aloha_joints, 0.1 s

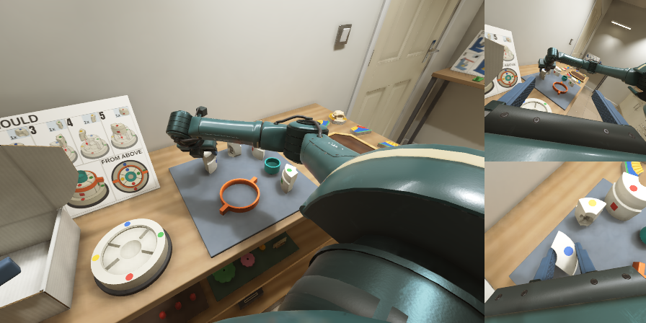R joints 64 43 -69 80 -145 93 82, 587 -387 78, 28 -52 -81, -78 -61 12, 37. L joints 17 25 -6 127 -84 67 -26, 391 60 278, 18 -98 -7, -96 -19 18, 110. Torso joints 438. Base. Camera 90 -60 516, 55 -54 -64, -70 -71 0
[0.298, 0.435, -0.109, 2.208, -1.469, 1.175, -0.447, 1.00, 1.119, 0.753, -1.198, 1.393, -2.529, 1.619, 1.439, 0.34, 0.438, 0.000, 0.000, 0.000]

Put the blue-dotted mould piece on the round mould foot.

[0.297, 0.436, -0.108, 2.209, -1.468, 1.175, -0.448, 1.00, 1.159, 0.774, -1.182, 1.450, -2.503, 1.668, 1.402, 0.27, 0.438, 0.000, 0.000, 0.000]
